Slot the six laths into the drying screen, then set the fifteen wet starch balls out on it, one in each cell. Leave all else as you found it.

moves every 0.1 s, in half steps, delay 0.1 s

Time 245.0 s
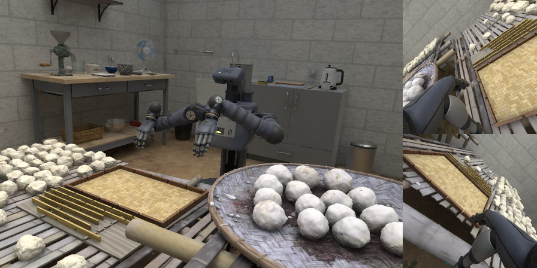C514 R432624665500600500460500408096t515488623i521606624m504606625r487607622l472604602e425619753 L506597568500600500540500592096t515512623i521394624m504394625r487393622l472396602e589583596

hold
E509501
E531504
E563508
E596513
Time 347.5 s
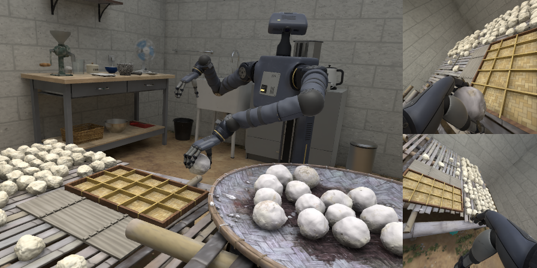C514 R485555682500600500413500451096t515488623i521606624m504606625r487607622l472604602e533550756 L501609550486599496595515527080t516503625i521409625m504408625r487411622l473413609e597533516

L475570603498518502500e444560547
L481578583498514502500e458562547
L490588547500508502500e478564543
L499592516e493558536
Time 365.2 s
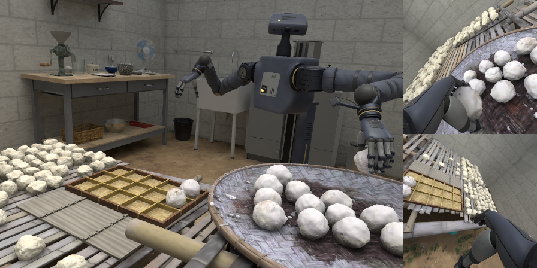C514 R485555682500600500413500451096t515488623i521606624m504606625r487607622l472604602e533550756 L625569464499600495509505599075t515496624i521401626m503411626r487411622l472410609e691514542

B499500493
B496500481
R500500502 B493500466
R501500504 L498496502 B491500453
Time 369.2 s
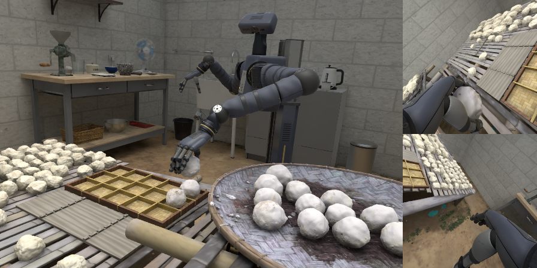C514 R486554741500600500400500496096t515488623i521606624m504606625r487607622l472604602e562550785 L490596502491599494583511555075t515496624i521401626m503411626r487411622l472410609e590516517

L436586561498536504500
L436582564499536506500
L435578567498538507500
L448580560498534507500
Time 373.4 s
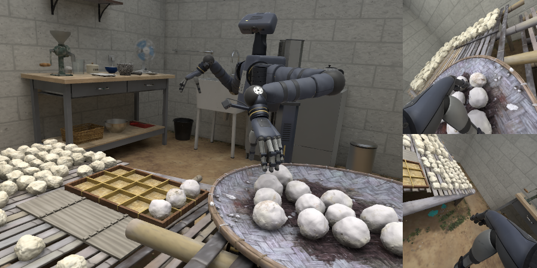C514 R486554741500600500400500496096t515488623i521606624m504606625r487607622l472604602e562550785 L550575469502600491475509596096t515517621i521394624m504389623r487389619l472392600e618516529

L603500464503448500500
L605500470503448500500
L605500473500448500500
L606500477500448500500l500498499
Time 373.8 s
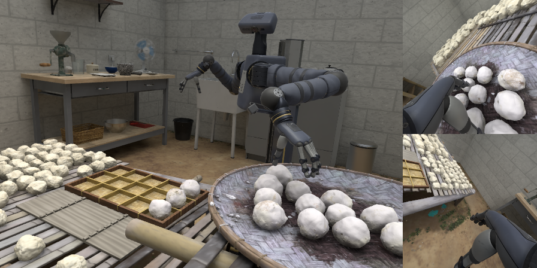C514 R487554741500600500400500496096t515488623i521606624m504606625r487607622l472604602e562550785 L573575462504600494440507580096t515517621i521394624m504389623r487389619l472394601e621517532

L605500480501448502500
L598504483501452502500e506510508
L584512488500460500500l499498499e505512504
L556524495502474499500e501514502
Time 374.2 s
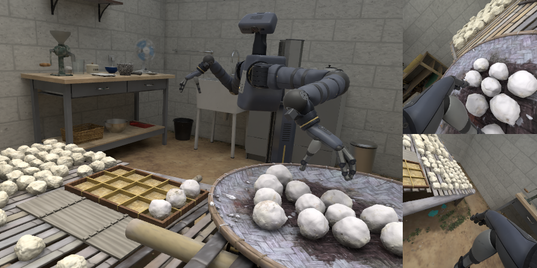C514 R487554741500600500400500496096t515488623i521606624m504606625r487607622l472604602e562550785 L595575457504600497414505552096t515517621i521394624m504389623r487389619l472392600e624517534

L528528497502486499500
L509520498
hold
hold
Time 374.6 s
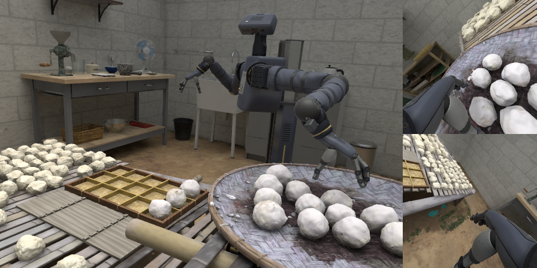C514 R486554741500600500400500496096t515488623i521606624m504606625r487607622l472604602e562551786 L603580456505600498408505540096t515517621i521394624m504389623r487389619l472391599e623520533

hold
L499528498t500492503i500509501m500509502r500509502l501510506
L498560497t500488503i500513501m500512502r500513502l501512507
L496578495t500489503i500511501m500511502
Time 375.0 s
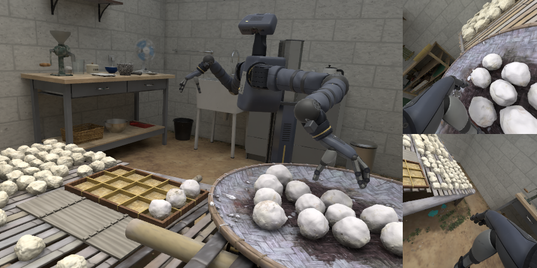C514 R486554741500600500400500496096t515488623i521606624m504606625r487607622l472604602e562551786 L604583457505600498408506540096t515516621i521395624m504391623r487390620l472393601e623520533

L498578497i500511500m500510501r500511501l500510504
L500562500498500501500i500512500m500513500r500513500l500510503
L501540502t500498500i500512500m500512500r500513500l500509502
L498520501t500494500i500505500m500512500r500512500l500508501
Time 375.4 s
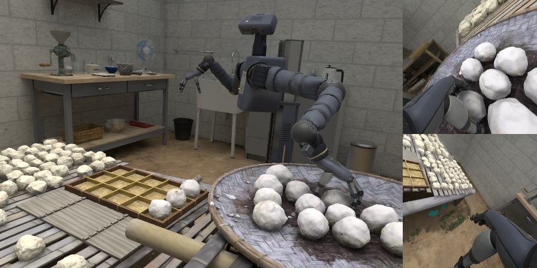C514 R486554741500600500400500496096t515488623i521606624m504606625r487607622l472604602e562551785 L604598456505600498408506540082t515505624i521410625m504405625r487407622l472409608e620526531

L496510501t500487500i500499500m500511500r500505500l500506501
Lt500486500i500498500m500501500r500505500
Lt499496501i500503500m500501500l500501500
Lt499493501i500507500m500504500r501501500l500501500
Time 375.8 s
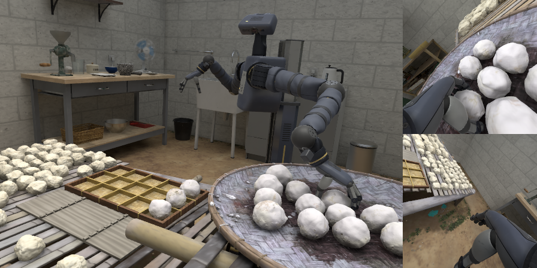C514 R486554741500600500400500496096t515488623i521606624m504606625r487607622l472604602e562551785 L604601456505600497408506540072t516499624i521413625m504411625r487414622l472417609e620526531

Lt499489501i500510500m500507500
Lt500486501r501502500
hold
Li499508500r500502500
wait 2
L498494501
L498480501
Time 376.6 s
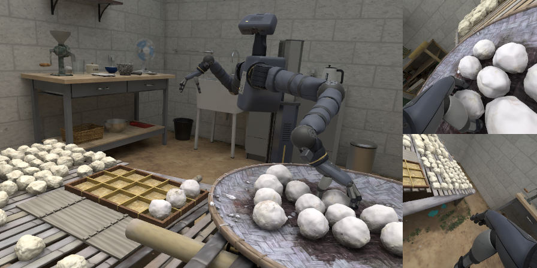C514 R487554741500600500400500496096t515488623i521606624m504606625r487607622l472604602e562551785 L604601456505600497408506540068t516496625i521416625m504411625r487414622l472418609e620526531

L500456500
L500424500
L501404502
L501402502
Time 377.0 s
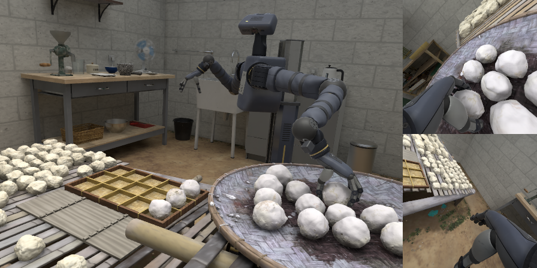C514 R487554741500600500400500496096t515488623i521606624m504606625r487607622l472604602e562551786 L603592456505600498408505540067t516497625i521417626m504412625r487414622l472418609e621523532

L501424502
L500462500
L500490500
hold
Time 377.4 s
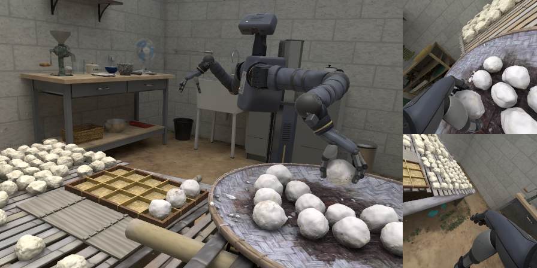C514 R486554741500600500400500496096t515488623i521606624m504606625r487607622l472604602e562551786 L603577456505600498409505540067t516497625i521417626m504412625r487414622l472418609e624518534

hold
L470498500500510500500t500489500
L440498501499520498500
L407498500499532498500l500501500
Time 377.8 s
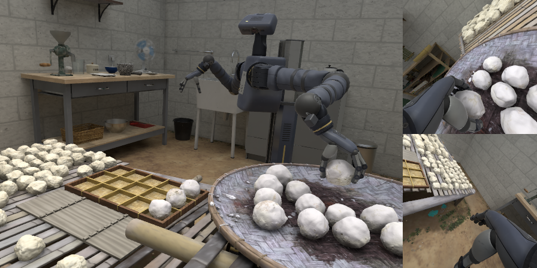C514 R487554741500600500400500496096t515488623i521606624m504606625r487607622l472604602e562551785 L601577456504600498410505542067t516497625i521417626m504412625r487414622l472418609e623517533

L386500502499540498500t499489500i500507499m500506499e469504476
L373498509499544498500e466506476
L369498517499546498500t499488500l500501500
L370498524499546498500i500507500m500506500
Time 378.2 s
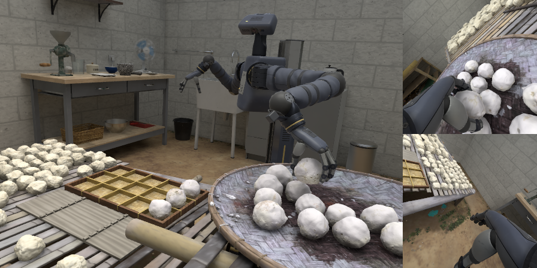C514 R486554741500600500400500496096t515488623i521606624m504606625r487607622l472604602e562551786 L578577456505600495425507565066t516496624i521417625m504412625r487414622l472419609e617518529

L370498531499546498500
L372496537499546498500i499508500l500501500
L374498543498546501500e459504479
L378498551498546501500e457508480
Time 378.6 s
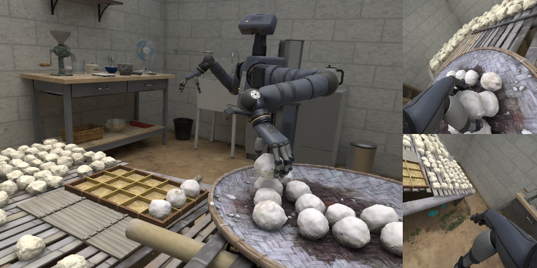C514 R486554741500600500400500496096t515488623i521606624m504606625r487607622l472604602e562551786 L550577463505600492452509587066t516496624i521418626m504412625r487414622l472420609e608517523

L380498557498548501500e455506481
L384498566497548500500e454502482
L389500572497546500500t500488500e452502484
L394508579498546501500
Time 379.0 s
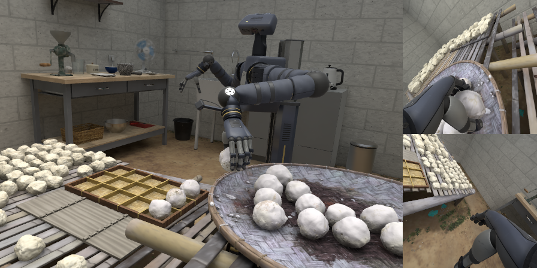C514 R486554741500600500400500496096t515488623i521606624m504606625r487607622l472604602e562551786 L524577475502599489485511598065t516496624i521418626m504412625r487414622l472420609e598518519

L402518583500546500500m500506499
L408528588500546500500
L414536591498544501500
L420544596498544501500
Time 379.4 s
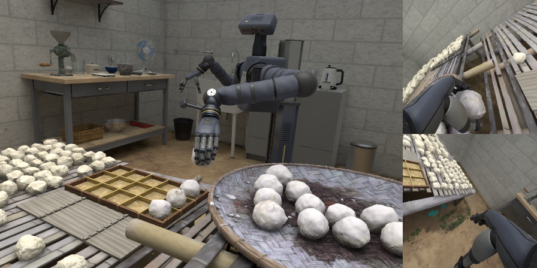C514 R486554741500600500400500496096t515488623i521606624m504606625r487607622l472604602e562551786 L502581493498599489520512597065t516496624i521418626m504413625r487414622l472420609e587518516

L425548600498544501500
L434550601498542501500
L442554605498542501500
L450556609500542503500
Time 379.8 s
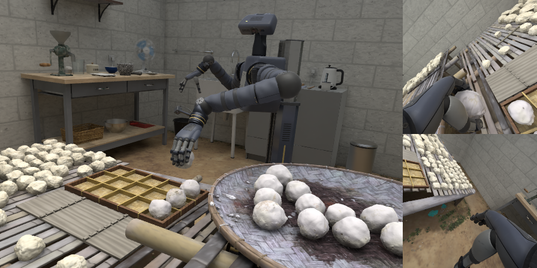C514 R486554741500600500400500496096t515488623i521606624m504606625r487607622l472604602e562551786 L485592514494599488550513586065t516496624i521418626m503413625r487414622l472420609e572520515

L457556611500542503500
L464556611500542503500e426520512
L469554614498542501500e424520516
L476550617498542501500
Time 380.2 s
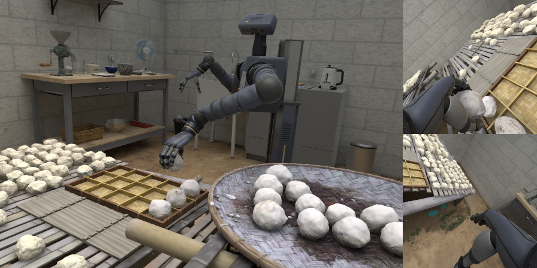C514 R486554741500600500400500496096t515488623i521606624m504606625r487607622l472604602e562551786 L475605538489599490574515566065t516496624i521418626m503413625r487414622l472420609e557524516

L485550622501542502500
L494546623500544503500
L500544621500544503500
L507550611501540502500e443538534
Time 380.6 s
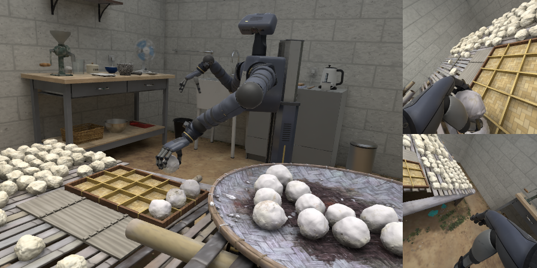C514 R486554741500600500400500496096t515488623i521606624m504606625r487607622l472604602e562551785 L471616564485599493591516539065t516496624i521418626m503413625r487414622l472420609e543531521

L509562594500532500500
L507578558500520500500
L504590522500508500500
L502582503501502502500e482542526
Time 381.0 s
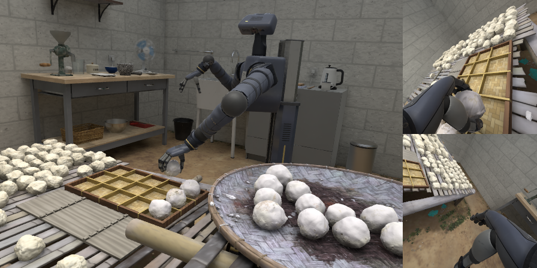C514 R486555741500600500400500496096t515488623i521606624m504606625r487607622l472604602e562551785 L472630584483599497597517516065t516496624i521418626m503413625r487414622l472420609e532541528

L502566499
L500548500
L499534498
L500518500
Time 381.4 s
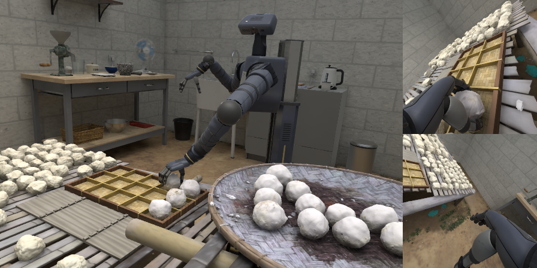C514 R486554741500600500400500496096t515488623i521606624m504606625r487607622l472604602e562551786 L473645585483598497597517515065t516496624i521418626m503413625r487414622l472420609e529550533

hold
Lt499488500l500501500
Lm501506499
hold
Lt499496500i500499500m501499500r501495500l500493499
L499494498t499510500i500484500m500487500r501484500l500483497
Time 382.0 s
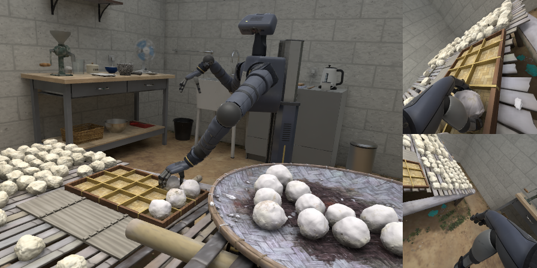C514 R486554741500600500400500496096t515488623i521606624m504606625r487607622l472604602e562551786 L472647585483598497597517515064t516495624i521418626m504413625r487414622l472421609e529551534

L499472498t499519497i500475497m500479498r501477498l500479494
L499448498t499521496i500478496m500480498r500482498l500480492
L500424500t500513497i500486496m500488498r500490498l500487493e509456476
L499404496500498500500i500495498m500496499e513444470
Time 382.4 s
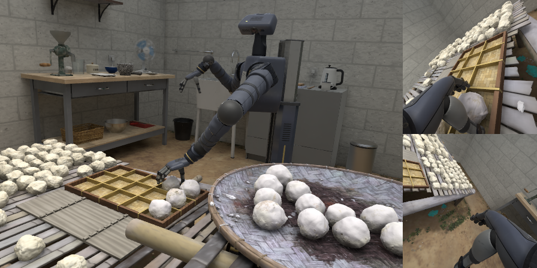C514 R486554741500600500400500496096t515488623i521606624m504606625r487607622l472604602e562551786 L472642584483598497597517515096t515511622i521396624m504394624r488393620l472400604e530548532

L494402472499490498500l500497498e523442467
L487412444499478498500t500499500e536448465
L485432411500466497500e543452467
L485452385500458497500e547462472
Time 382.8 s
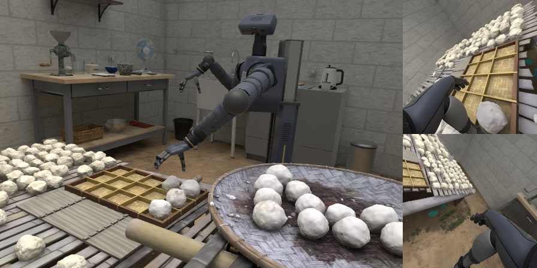C514 R486555741500600500400500496096t515488623i521606624m504606625r487607622l472604602e562551786 L471622578483599495596517523096t515516621i521391622m504390623r488390620l472392600e535536525

L491458376502454499500e549466475
L499456377502454499500e552464476
L508450378500454497500t500501500
L516446379500454497500
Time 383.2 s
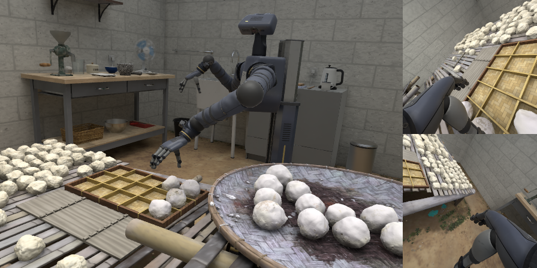C514 R486555741500600500400500496096t515488623i521606624m504606625r487607622l472604602e562551785 L469612553487599492583515553096t515515621i521391622m504390623r488390620l472392600e546528519

L524444383502456499500
L531444386502456499500
L541442388500456497500
L546442392500456497500
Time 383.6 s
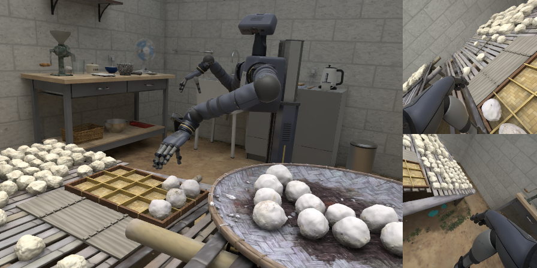C514 R486554741500600500400500496096t515488623i521606624m504606625r487607622l472604602e562551786 L475600527492599490561513578096t515516621i521391622m504390623r488390620l472392600e559523515

L554444393502456499500
L559446397502456499500
L567448401502454499500
L574452403502454499500
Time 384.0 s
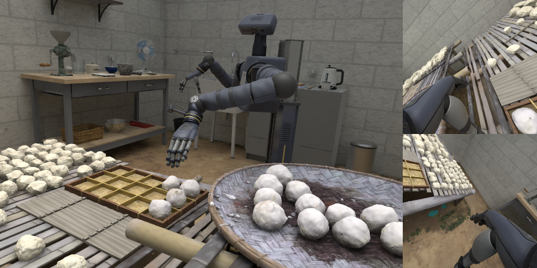C514 R486554741500600500400500496096t515488623i521606624m504606625r487607622l472604602e562551786 L486587504496599490532511594096t515516621i521391622m504390623r488390620l472392600e572520514

L581456405500454500500
L588460410500454500500e549500505
Re500500500 L594470416502452499500e549506508
L599480419503452500500
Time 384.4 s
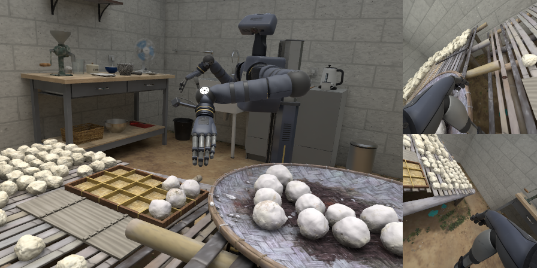C514 R486555741500600500400500496096t515488623i521606624m504606625r487607622l472604602e562551786 L504578483500600490498510599096t515516621i521391622m504390623r488390620l472392600e584518515

L606490424503452500500
L612496429503452500500
L615498437500452500500
L617500443500452500500e539502511
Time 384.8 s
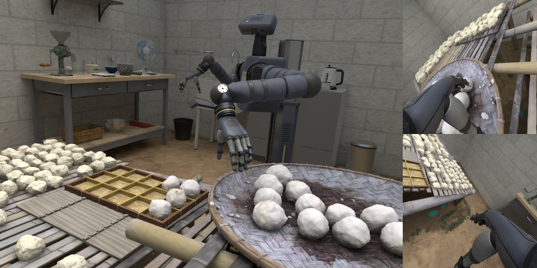C514 R486554741500600500400500496096t515488623i521606624m504606625r487607622l472604602e562551785 L527575467502600494462507592096t515516621i521391622m504390623r488390620l472392600e593518518

L610504453503456500500e534504512
L593512464503462500500e527502509
L560522479500476500500e515500503
Re502500499 L528530491499488498500e503504500
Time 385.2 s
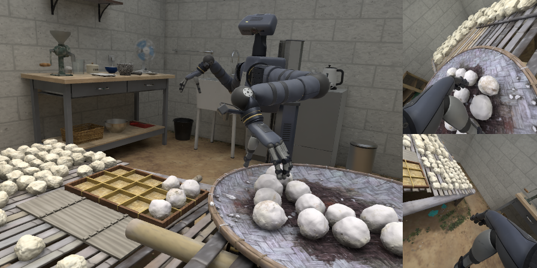C514 R487554741500600500400500496096t515488623i521606624m504606625r487607622l472604602e562551786 L550576456503600496434505575096t515516621i521391622m504390623r488390620l472392600e601519520

L509522496
L500508497500500500500
hold
hold
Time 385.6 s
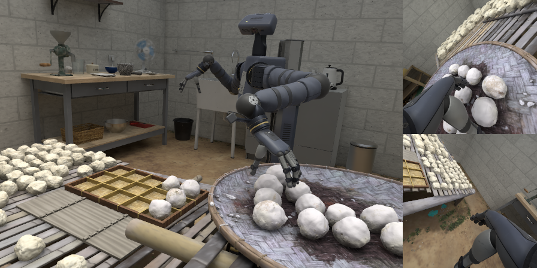C514 R486554741500600500400500496096t515488623i521606624m504606625r487607622l472604602e562551785 L554580455504600496431505572096t515516621i521391622m504390623r488390620l472392600e601519520

L490528497500484500500t500495502i500501501m500504502r500504502l500504503e467490490
L483560491500472500500t500487503i500509504m500512502r500512502l500509506e437494480
L486578491500480500500m500512502l500510506
L496578495500492500500i500510502m500511500r500512500l500508504
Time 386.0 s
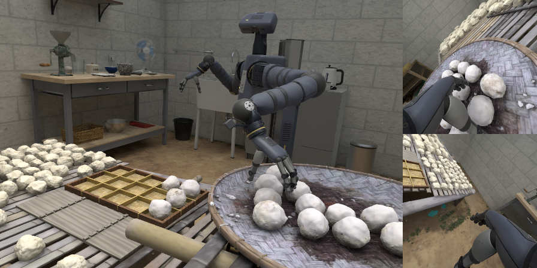C514 R487554741500600500400500496096t515488623i521606624m504606625r487607622l472604602e563550785 L552586454504600497424505564096t515512623i521393623m504394625r488394621l472396602e594518518

L503560500t500498500i500510500m500512500r500512500l501508504
L501538502i500512500m500512500r500512500l501509503
L500520500t500512497i500512500m500512500r500512500l500509503
Li500513500m500512500r500505500l500509501
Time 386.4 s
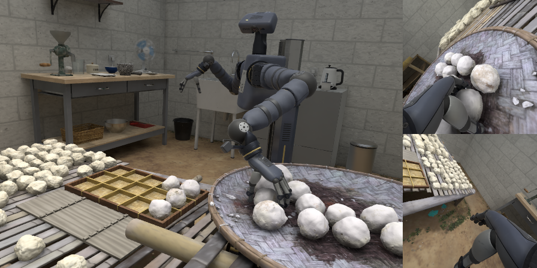C514 R487554741500600500400500496096t515488623i521606624m504606625r487607622l472604602e563550785 L552600454504600497421505561080t515504624i521407625m504409625r488411622l473407608e587519516

Lt500492501i500501500m500501500l500503501
Lt500481503i500499500m500499500
L498500501t500497502i500503500m500505500r500504500l500503500
Lt500498500i500505500m500505500r500505500
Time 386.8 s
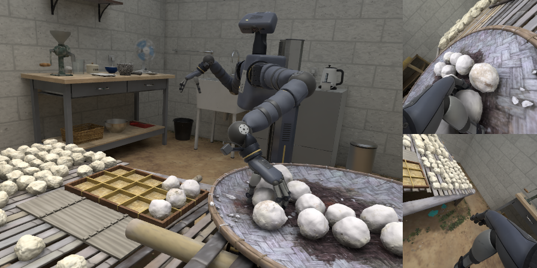C514 R487554741500600500400500496096t515488623i521606624m504606625r487607622l472604602e563550785 L552601454504600497421505562073t515502624i521415625m504414625r488416622l472413610e587519516

Lt500491499i500505500
Lt500490500i500505500m500505500r500504500l500503500
Lm500505500r500504500
Lt499503500
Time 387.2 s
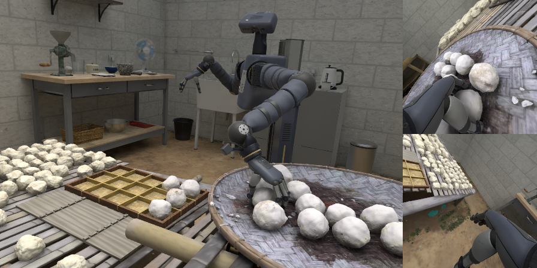C514 R486554741500600500400500496096t515488623i521606624m504606625r487607622l472604602e563550785 L552601454504600497421505562066t516499624i521419625m504416626r488419622l473419609e587519516

Lm500505500
Lt500497501i500501500m500501500r500505500l500502500
Lt500490501i500502500m500501500
Lt500485501i500504499m500502499
Lt500484501i500506499m500503499
Lr500502499
Lt500486500m500504499l500501500
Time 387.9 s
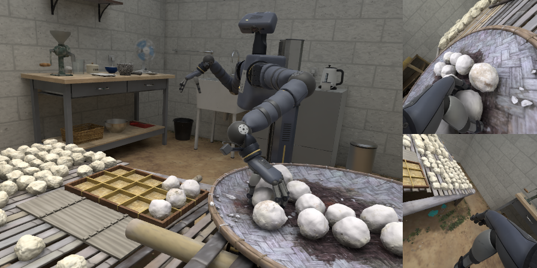C514 R486554741500600500400500496096t515488623i521606624m504606625r487607622l472604602e563550785 L552601454504600497421505562064t516499625i521421625m504418625r487420622l473422609e587519516

hold
Lr501502500
L500492500t499487500i499507499m501505499l500502500
L500478500
L501454502r500502500
L501424502m500506499
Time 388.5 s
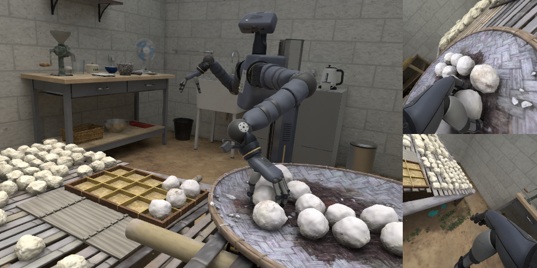C514 R486554741500600500400500496096t515488623i521606624m504606625r487607622l472604602e563550785 L552598454504600497421505562062t516497624i521422625m504418625r488419622l472424609e588519516

L500404500i500507500
L498404501e526502508
L498426501t500487500
L500462500i500507499l500501500
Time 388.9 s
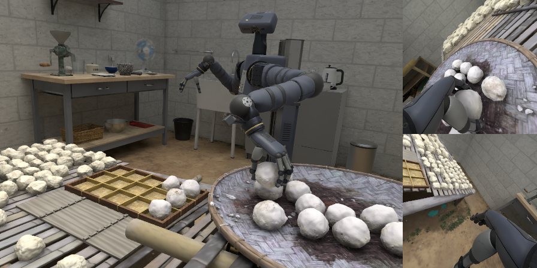C514 R487554741500600500400500496096t515488623i521606624m504606625r487607622l472604602e563550785 L552579454504600497421505562061t516497624i521422626m504418625r487419622l472424609e594518518

hold
Lt500487500i499508499
hold
L489498506500506500500
